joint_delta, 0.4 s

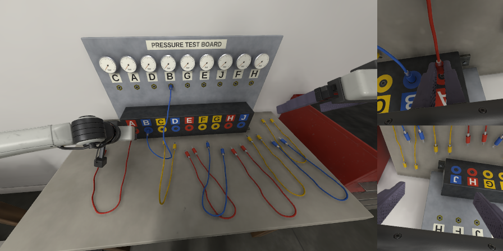R joints 84 89 -51 130 -96 85 -139, 441 -368 274, 64 0 -77, 0 100 0, 128. L joints 90 54 -102 118 -136 66 -101, 556 223 70, 64 1 -77, -1 100 0, 14. Torso joints 359. Base. Head -4 42. Camera 153 -6 485, 74 -5 -67, -7 -100 0

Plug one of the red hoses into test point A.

L499488503471508489486486 B500500500 E500500
